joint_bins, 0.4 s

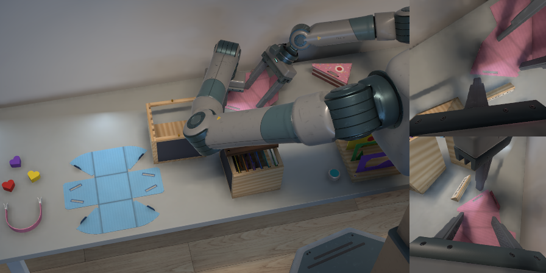R joints 57 7 -88 64 -93 44 -44, 615 167 18, -1 61 -79, 100 2 0, 83. L joints 43 37 -58 86 -128 89 9, 605 292 13, -1 5 -100, -52 -85 -4, 0. Torso joints 824. Base. Camera -622 918 1658, 55 -26 -79, -41 -91 0

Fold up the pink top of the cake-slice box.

128 127 128 126 128 128 128 165 131 124 127 123 128 128 127 0 128 128 128 128
